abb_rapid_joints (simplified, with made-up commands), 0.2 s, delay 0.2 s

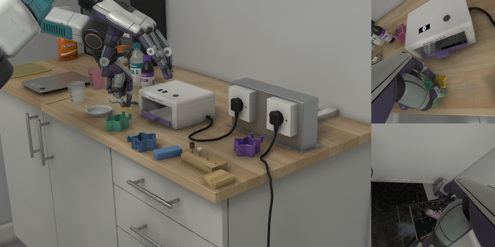R joints 116 24 -77 102 -101 99 -105, 497 2 342, 0 0 -100, 100 0 0, 93, tips 15 -10 122, 21 103 119, 4 105 123, -13 105 119, -28 101 98. L joints 54 110 -61 114 74 -73 85, 319 570 87, -7 -23 -97, -29 -92 25, 0, tips 22 -54 115, 21 -85 122, 7 -36 87, -9 -32 81, -18 -32 72. Torso joints 403. Camera 722 -1046 627, -13 93 -34, 99 12 -3
T_ROB_R: MoveAbsJ [116.2,24.1,-77.0,102.1,-101.2,99.4,-104.6], v10, fine, tool0;
T_ROB_R: g_MoveTo 93.1;
T_ROB_R: Set_thumb [14.8,-9.7,122.0];
T_ROB_R: Set_index [21.3,103.4,119.1];
T_ROB_R: Set_middle [3.9,105.1,122.9];
T_ROB_R: Set_ring [-12.6,105.4,119.5];
T_ROB_R: Set_little [-28.4,101.5,98.4];
T_ROB_L: MoveAbsJ [53.6,109.5,-61.3,113.9,74.4,-73.4,85.2], v10, fine, tool0;
T_ROB_L: g_MoveTo 0.0;
T_ROB_L: Set_thumb [22.4,-53.6,115.2];
T_ROB_L: Set_index [20.6,-85.4,122.4];
T_ROB_L: Set_middle [6.6,-36.5,87.1];
T_ROB_L: Set_ring [-9.1,-31.8,81.0];
T_ROB_L: Set_little [-18.0,-32.1,71.7];
Set_torso [403.3];

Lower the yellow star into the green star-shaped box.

T_ROB_R: MoveAbsJ [116.2,24.2,-77.0,102.2,-101.2,99.5,-104.5], v10, fine, tool0;
T_ROB_L: MoveAbsJ [53.6,115.5,-67.7,112.0,78.3,-64.8,77.3], v150, fine, tool0;
T_ROB_L: Set_thumb [22.2,-56.2,113.5];
T_ROB_L: Set_index [20.5,-84.2,122.5];
T_ROB_L: Set_middle [6.4,-36.4,87.9];
T_ROB_L: Set_ring [-9.2,-31.7,80.8];
T_ROB_L: Set_little [-17.5,-32.2,71.8];
